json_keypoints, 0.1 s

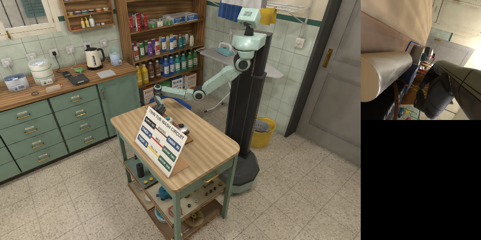R 598 -435 84, 93 2 -36, -1 100 4, 0, tips 24 42 129, 25 66 131, 8 54 76, -13 52 67. Base. Camera 1652 574 1077, -66 -48 -58, -58 81 -1
{"arm": {"points": [486.0, -437.3, 127.5, 598.0, -444.7, 83.9, 597.8, -424.7, 84.7], "thumb": [23.8, 42.1, 128.6], "index": [24.6, 65.8, 131.2], "middle": [7.9, 53.7, 75.8], "ring": [-13.5, 51.9, 67.2]}, "base": [0.0, 0.0, 0.000]}

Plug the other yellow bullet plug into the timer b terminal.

{"arm": {"points": [482.4, -430.2, 128.2, 594.6, -438.0, 85.2, 594.4, -417.6, 85.8], "thumb": [25.8, 51.6, 123.7], "index": [25.7, 57.8, 126.5], "middle": [7.9, 53.7, 75.9], "ring": [-13.5, 51.8, 67.3]}}
